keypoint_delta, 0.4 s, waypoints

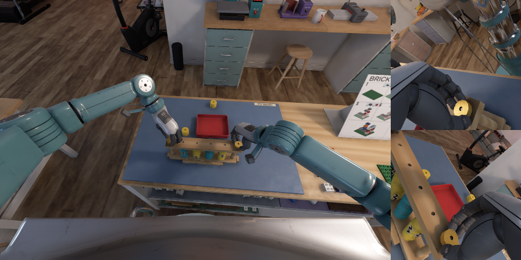R 166 534 296, 1 100 0, -39 0 92, 19, tips 15 30 123, 24 65 125, 6 63 124. L -98 533 317, -1 100 1, -79 -1 61, 18, tips 14 -29 124, 24 -63 125, 6 -62 124. Base. Head 0 56. Camera 693, 0 83 56, 100 0 0

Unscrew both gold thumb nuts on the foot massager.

R500500499505499529490499474t502517495i499491498m500495498 L500500498507500472493500528t504482495i499508497m500505498 E500500
